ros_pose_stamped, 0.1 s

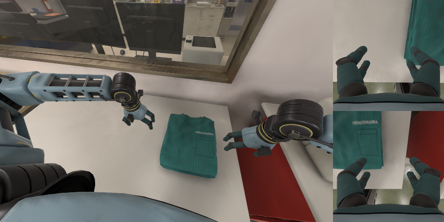R 365 -212 246, 14 1 -99, 7 -100 0, 89, tips 19 -53 131, 19 52 132, -19 52 131, -19 -52 131. L 376 209 235, 14 1 -99, 7 -100 0, 90, tips 19 53 131, 19 -53 132, -19 -53 132, -19 52 132. Base. Head 15 50. Camera 127 20 659, 62 17 -77, 26 -97 0
right_pose: {position: {x: 0.3646, y: -0.2123, z: 0.2461}, orientation: {x: -0.997, y: -0.033, z: -0.070, w: 0.002}}
right_gripper: {position: 0.0893}
right_thumb: {thumb_x: 0.0187, thumb_y: -0.0531, thumb_z: 0.1313}
right_index: {index_x: 0.0186, index_y: 0.0524, index_z: 0.1315}
right_middle: {middle_x: -0.0186, middle_y: 0.0525, middle_z: 0.1314}
right_ring: {ring_x: -0.0186, ring_y: -0.0524, ring_z: 0.1313}
left_pose: {position: {x: 0.3759, y: 0.2090, z: 0.2354}, orientation: {x: -0.997, y: -0.034, z: -0.072, w: 0.002}}
left_gripper: {position: 0.0897}
left_thumb: {thumb_x: 0.0186, thumb_y: 0.0530, thumb_z: 0.1314}
left_index: {index_x: 0.0186, index_y: -0.0528, index_z: 0.1316}
left_middle: {middle_x: -0.0186, middle_y: -0.0528, middle_z: 0.1315}
left_ring: {ring_x: -0.0186, ring_y: 0.0524, ring_z: 0.1316}
base: {forward: 0.0000, left: 0.0000, turn_left: 0.000}
head: {pan: 0.262, tilt: 0.873}

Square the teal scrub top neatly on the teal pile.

finished: true
